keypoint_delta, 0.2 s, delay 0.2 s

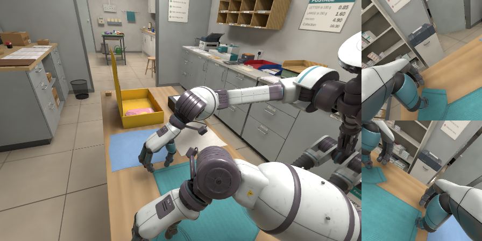R -47 475 457, 0 100 0, -92 0 -39, 38, tips 21 29 153, 29 87 154, 6 87 154. L -25 477 212, 0 100 0, 92 0 40, 39, tips 21 -28 153, 30 -87 155, 6 -88 154. Base. Camera 525, 4 52 86, 100 -7 0

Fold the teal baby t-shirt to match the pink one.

R501502499504501502496501499t500500501i500500500m500500500 L500503501500500500500499500t500500500i500500500m500500500 B500500500
